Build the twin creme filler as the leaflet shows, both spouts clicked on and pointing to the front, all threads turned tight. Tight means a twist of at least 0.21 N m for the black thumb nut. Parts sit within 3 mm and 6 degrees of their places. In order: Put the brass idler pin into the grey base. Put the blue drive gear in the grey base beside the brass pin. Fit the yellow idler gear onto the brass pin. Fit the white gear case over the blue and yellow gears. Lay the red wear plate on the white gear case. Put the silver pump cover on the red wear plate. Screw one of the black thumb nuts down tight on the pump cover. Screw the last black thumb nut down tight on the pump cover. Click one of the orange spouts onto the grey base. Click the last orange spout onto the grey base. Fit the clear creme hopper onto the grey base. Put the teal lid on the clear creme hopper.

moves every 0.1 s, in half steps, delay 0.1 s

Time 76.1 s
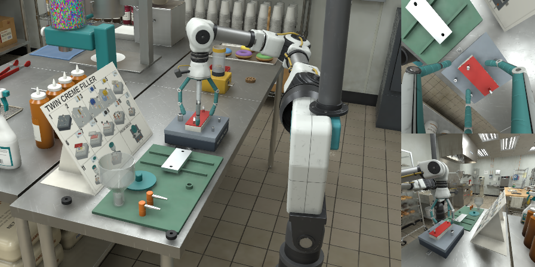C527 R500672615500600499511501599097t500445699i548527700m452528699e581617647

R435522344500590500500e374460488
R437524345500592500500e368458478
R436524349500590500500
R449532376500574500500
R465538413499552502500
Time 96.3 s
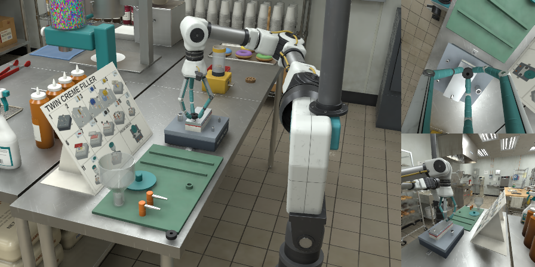C527 R499671619501600499405501531025t500480699i516509699m484509699e581618647

R501508498
Rt500508497i491495497m509496497
R501504498t500509497i490494497m510495497
R501498498t500511497i488493496m512494496
hold
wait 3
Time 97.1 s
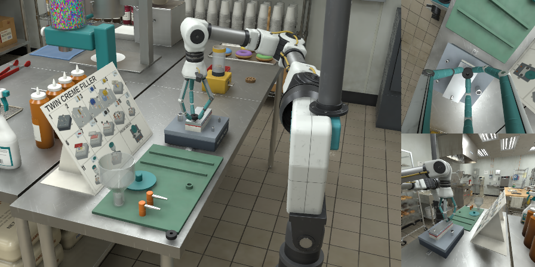C527 R499671619501600500405501532024t500480699i516508699m485509699e581618647

hold
R501498498500548500500t500513496i485492495m514492495
R501498498500594500500t500517494i480489492m519489492
R501498498500630500500i479489492m520488492
R501498498501644498500
R500498496501648498500t500517495
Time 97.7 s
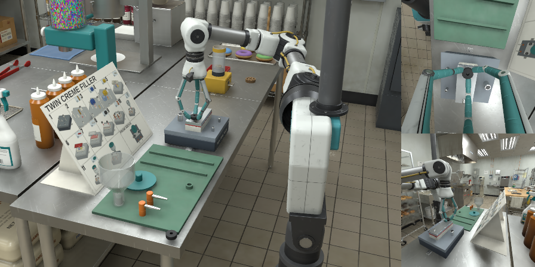C527 R499672619501600499439501579023t500481698i516508699m485509699e581618647

R500498496501650498500
R499498497503648499500m520487492
R499498497503648499500
R499498497503650499500
R499498497500650500500
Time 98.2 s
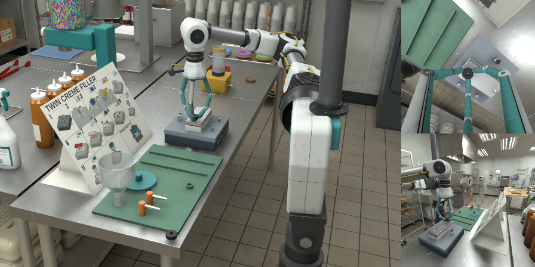C527 R499672619501600499538500592023t500481698i515509699m484509699e581618647

R499498497500650500500
R499498497500650500500
R499498497503650499500e505496498
R499498497503650499500
R499498497503648499500
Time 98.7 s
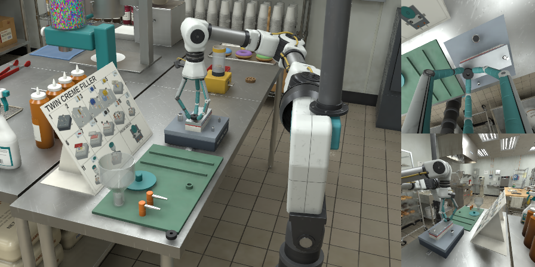C527 R499672619501600499599499512023t500482698i515510699m484510699e581618647

R499498497501648498500t500515495i479486491m521486491
R499498497501650498500
R499498497501650498500
R499498497503650499500
R499498497503650499500
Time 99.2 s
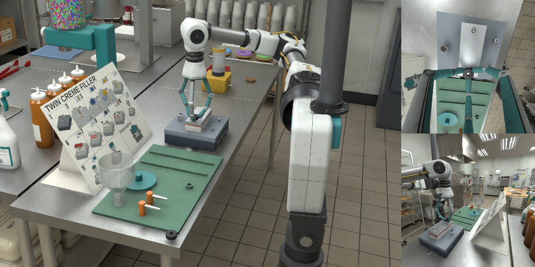C527 R499672619501600499560499420023t500482698i516509699m485511699e581618647

R499498497503650499500i478488491m520485491
R499498497503650499500
R499498497502648501500
R499498497500648500500
R499498497500650500500
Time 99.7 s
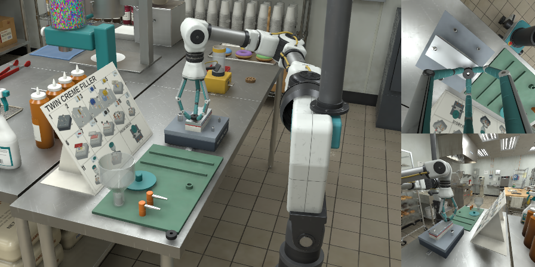C527 R499672619501600499461500408023t500482698i516509699m486510699e581619647

R499498497501642498500t500511497i482492494m514489495
R499498497501604498500t500504499i494497498m505496498
Rt500500499i501500500m500501500
R501498498t500499500i501501500m499501500
Ri501502500m498501500
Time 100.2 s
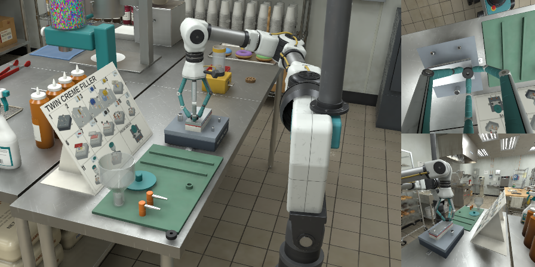C527 R499672619501600499413500451027t500479698i519509699m485511699e581619647

Rt500499500i501502500m498501500
Rt500498500i501502500m498501500
hold
R502498496500492500500i502501500m498501500
R502498496500452500500m497501500
R502496496499404502500t500499501i501501500
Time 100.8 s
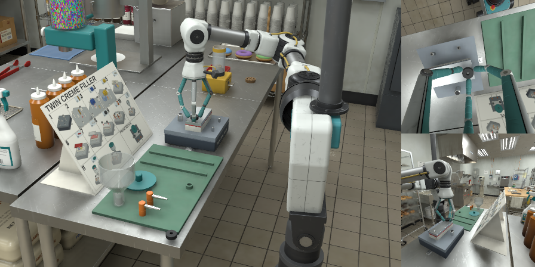C527 R499672619501600499416500446033t500477699i521511699m481513699e581619647

R502496496499366502500m498500501
R502496496499350502500
R502498496499346502500t500499500m499500500
R502498496499344502500
R502498496499342502500
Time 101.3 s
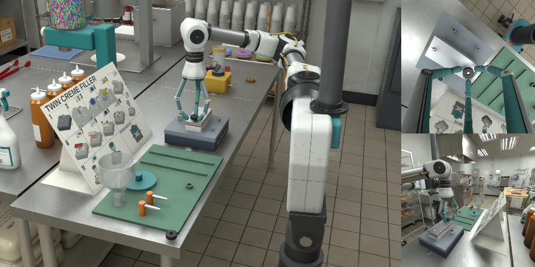C527 R499672619501600499500499400036t500475699i521512699m479513699e581619647

R502496496501342503500
R502496496501342503500
R501496498499342502500
R501498498499342502500
R501498498499342502500
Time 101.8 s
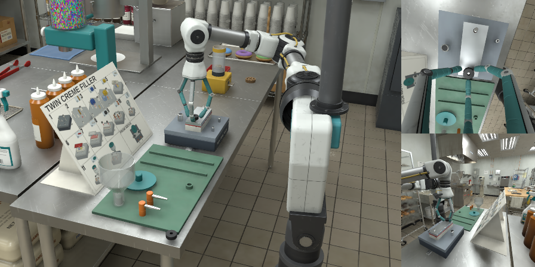C527 R499672619501600499590499455036t500475699i521512699m479513699e581620647

R502498496499342502500
R504498497499344502500
R502498496499344502500
R502496496499342502500
R502496496501342503500
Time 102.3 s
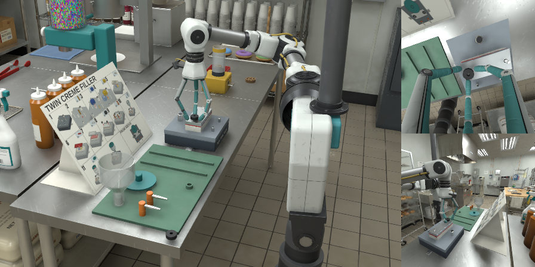C527 R499672619500600499580500560036t500475699i521512699m479513699e581620647

R502496496501342503500
R502496496501342503500
R502498496500342500500
R502498496500342500500
R502498496500344500500
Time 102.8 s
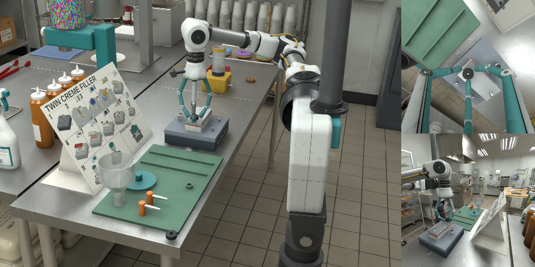C527 R499672619500600500482500598036t500475699i521512699m479513699e581620647

R502498496500344500500
R504498497500342500500
R501496498499342502500
R501496498499350502500t500502500i498499500m501499500
R502496496500392500500t500505500i496498500m503498500
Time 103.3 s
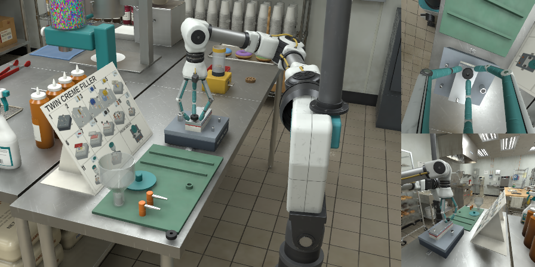C527 R499672619500600499404500528036t500476699i521512699m479513699e581621647

R502498496500440500500i496498500
Rt500505500i496498500m503498500
Rt500499500i496498500m503498500
Rt500499500i496498500m503498500
Rt500504499i497498499
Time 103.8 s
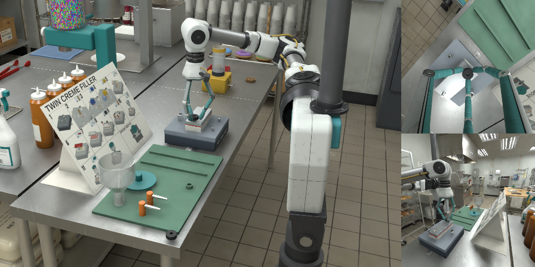C527 R499672619500600499400500502027t500479700i516509700m482510699e581621647

Rt500512497i489493496m511494496
Rt500517495i481489492m518490493
Ri480489492m519489493
R501496498502508501500t500516495m518488493
R501496498502548501500i480489492m519488493
R501496498500596500500i479489492
R501496498500634500500t500517494m519488492
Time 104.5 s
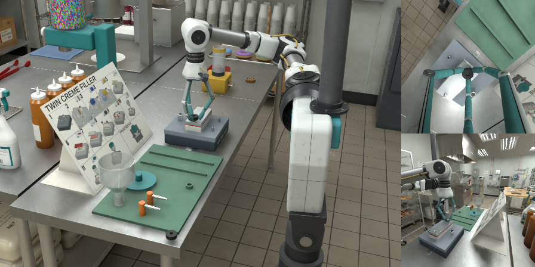C527 R499672619500600500403500524024t500481699i515508699m484510699e581621647

R501496498500650500500i478490491m519487492
R502496496500656500500i477490491m519486492
R502496496500656500500m520485491
R502496496500658500500
R502496496500658500500
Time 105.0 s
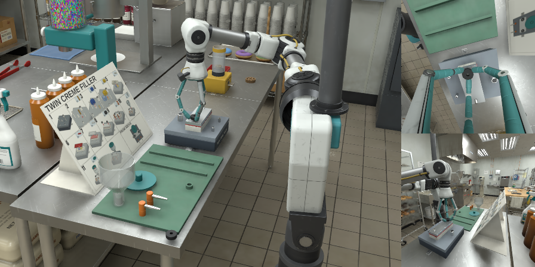C527 R499672619500600500475500597024t500482699i515508699m484511699e581621647

R502496496501658498500i476491491m519484492
R502496496501650498500
R502496496500608500500
R503496495500560500500
hold
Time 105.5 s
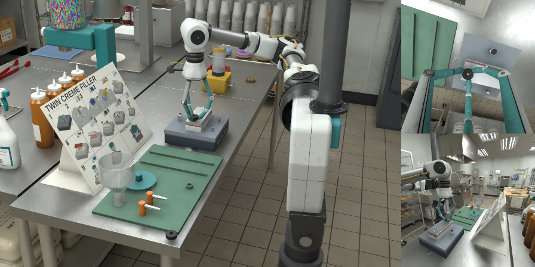C527 R499672619500600500560500580024t500482699i515509699m484511699e581621647

Rm521484491
hold
hold
R503496495500548500500i478488491m522486490
R503496495500598500500
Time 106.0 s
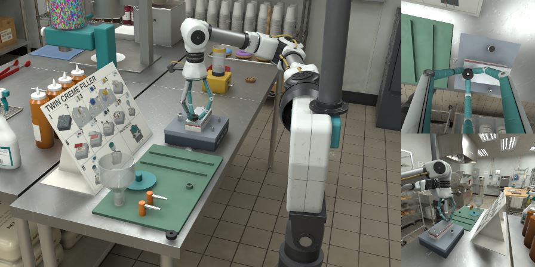C527 R499672619500600500566500575024t500482698i514511699m483510699e580621647

R503496495500638500500
R503496495500652500500m522487491
R501496494500656500500
R501496494500656500500
R501496494500658500500
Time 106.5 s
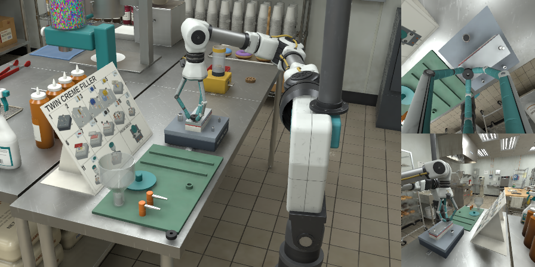C527 R500672620500600500599500483024t500482698i515510699m484510699e581622647

R501496494500658500500
R501496494500658500500
R498496495500658500500
R498496495500658500500
R498496495500658500500
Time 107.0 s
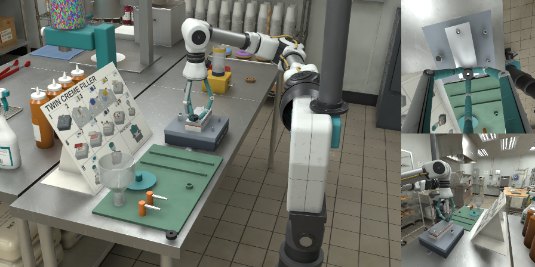C527 R500672619500600500529500404024t500482698i515510699m484510699e581622647

R498496495500658500500t500516495m522488491
R498496495500658500500
R497496496500658500500
R497496496500648500500t500512497i483491494m517491494
R497496496500608500500t500504499i494497498m506497498
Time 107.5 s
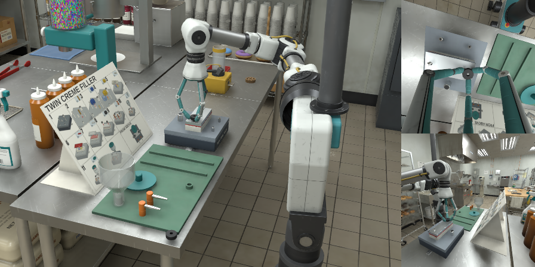C527 R500672619500600500428500431024t500482699i515510699m484510699e581622647

Rt500499500i500501500m499500500
R499496497500524500500i501501500m499501500
Rt500499500i501502500m498501500
Rt500499500i501502500m498501500
Rt500498500i502502500m497501500
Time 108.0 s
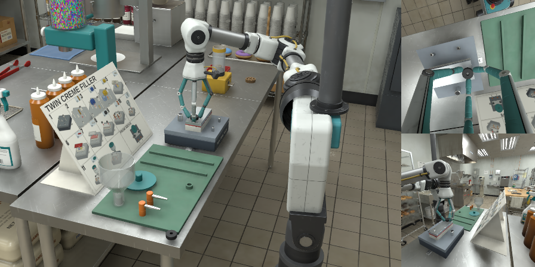C527 R499672619500600500412500452030t500478699i517511700m482512699e580622647

R502498496t500498499
hold
Rt500499500i502501500m499500500
R502498496500492500500i502500500
R502498496500452500500i502500500m499500500e508492502
R501498498500404500500
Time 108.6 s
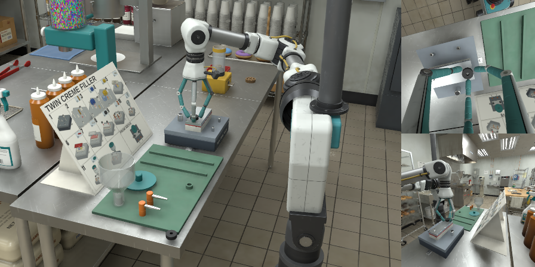C527 R499672619500600499414500450035t500476699i521513700m479512699e580622647

R501496498499366502500t500499501
R501496498499350502500
R502496496501344503500
R502496496502344501500
R502498496502342501500
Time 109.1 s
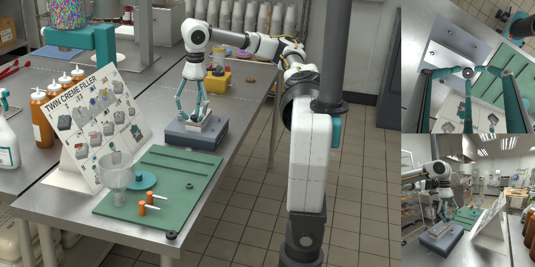C527 R499672619500600499489499401037t500475700i521513700m479512699e581622647

R502498496500342500500
R501498498500342500500
R501496498500342500500
R502496496499342502500
R502498496499342502500
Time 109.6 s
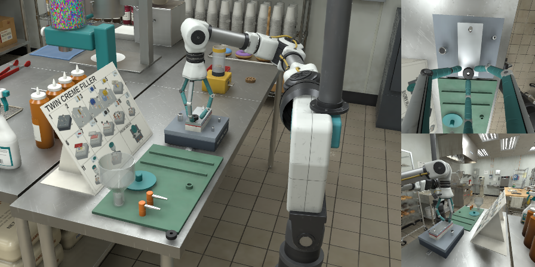C527 R499672619500600500584500446037t500475700i521513700m479512699e580622647

R502498496499344502500
R502498496501344503500
R502496496502342501500
R502496496502342501500
R501498498500342500500e506494501
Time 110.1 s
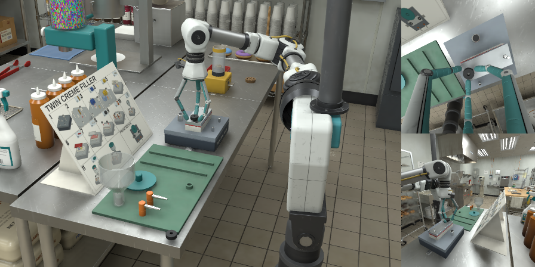C527 R499672619500600500586500551037t500475700i521513700m479512699e580622647

R501498498500342500500
R501498498500342500500
R502496496499342502500
R502496496499344502500
R501496498500344500500
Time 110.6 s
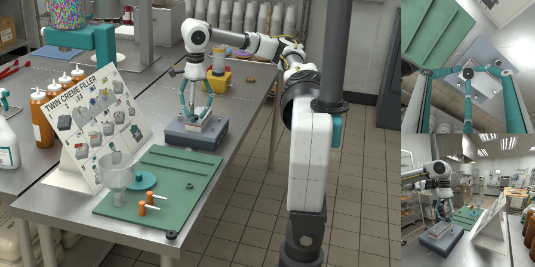C527 R499672619500600500493500600037t500475700i521513700m479512699e581622647

R502498496500342500500
R502498496500342500500
R502498496500342500500
R501496498500350500500t500504500i497498500m502499501
R501496498500392500500t500506500i495497500m504498501
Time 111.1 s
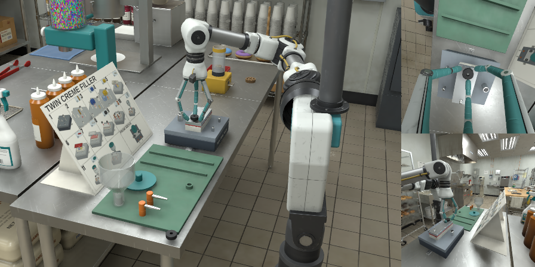C527 R500672619500600500408500538037t500475700i521513700m479512699e581622647

R499498497500440500500t500506500m504497500
Rt500506500i495497500m505497500
R502498496t500501500i495497500m505497500
Rt500505498i496497498m505497498
Rt500512496i488493495m513493495
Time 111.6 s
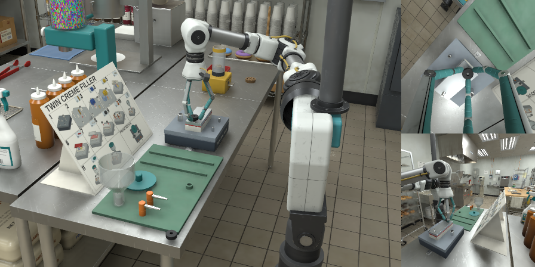C527 R499672619500600500400500502026t500479700i516510700m483510701e580622647

Rt500519493i481488491m521488491
R501496498500508500500t500520493i478486491m523486490
R501496498500548500500m523485490
R501496498500596500500
R502496496500634500500m521484491
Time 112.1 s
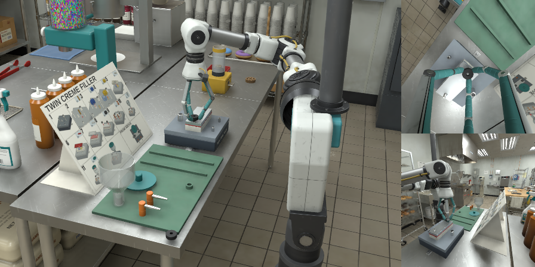C527 R499672619500600499403500524024t500481699i515508699m485511699e580622647

R502496496500650500500t500516495i481490493m517485493
R502496496500656500500t500513496i484492494m513486494e508492502
R502496496500656500500
R502496496501658498500
R502498496501658498500i485491494
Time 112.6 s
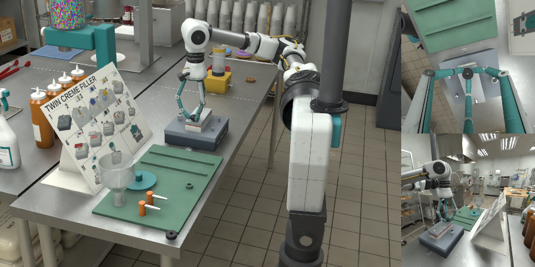C527 R499672619500600499475501597024t500481699i515510699m484511699e581622647

R502496496501658498500t500514496i484490494m516485493
R502496496500658500500t500516495i482489493m518484492
R503496495502658501500t500518495i479488492m520483491
R501496494500658500500t500519494i478487491m521482490
R501496494500656500500
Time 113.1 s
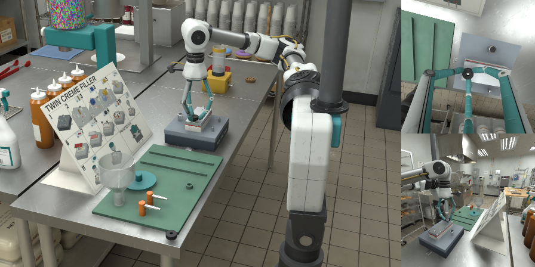C527 R500672619500600500575500566024t500482699i515509699m484510699e581622647

R500496496500656500500t500518494
R500496496500658500500
R500496496501658498500
R500496496501658498500
R500496496500658500500
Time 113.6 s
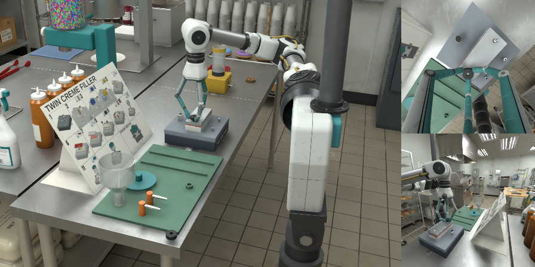C527 R500672619500600500593500462024t500482699i516509699m484510699e580622647

R500496496500658500500e508492502
R500496496500658500500
R500496496500658500500i476488490
R500496496500650500500
R500496496500608500500
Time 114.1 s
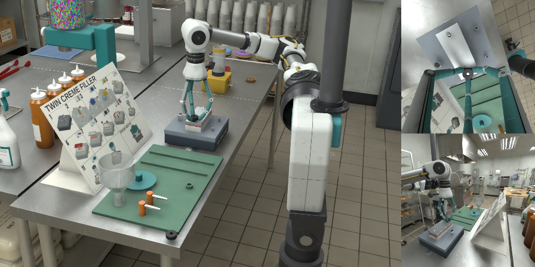C527 R500672619500600500508500400024t500482699i515509699m484509699e581622647

R499496497500560500500
R499496497500524500500
hold
hold
hold
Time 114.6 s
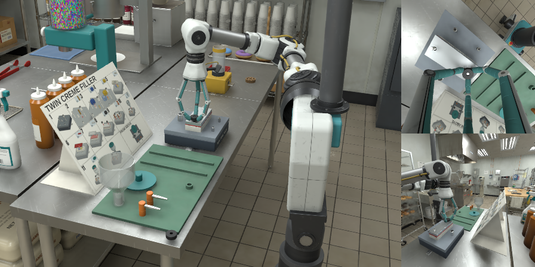C527 R500672619500600500481500402024t500482699i515509699m484509699e581622647

R499496497500548500500
R499496497500598500500
R499496497500636500500
R499496497500644500500t500514495i482491493m516487493
R499496497500606500500t500505499i494497498m505496498
